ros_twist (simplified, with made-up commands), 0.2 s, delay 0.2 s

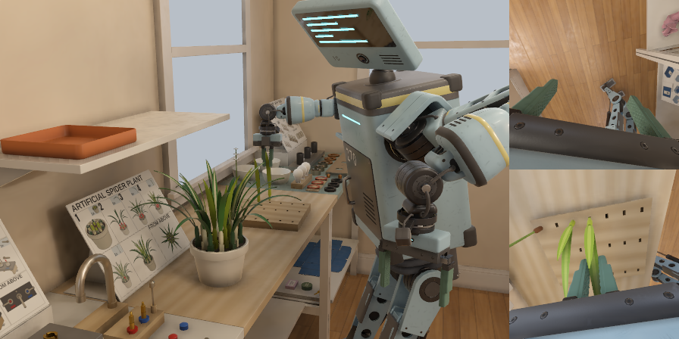R 267 -634 204, 3 9 -100, -95 32 0, 15. L 137 524 227, -1 2 -100, 63 -78 -2, 110. Base. Camera 517 1375 686, -9 -97 -24, -99 10 -2

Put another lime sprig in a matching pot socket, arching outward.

right_twist: {linear: {x: 0.000, y: 0.008, z: 0.014}, angular: {x: 0.00, y: 0.00, z: 0.05}}
right_gripper: {position: 0.009}
left_twist: {linear: {x: 0.000, y: 0.000, z: 0.000}, angular: {x: 0.00, y: 0.00, z: 0.00}}
left_gripper: {position: 0.110}
cmd_vel: {linear: {x: 0.000, y: 0.000}, angular: {z: 0.00}}
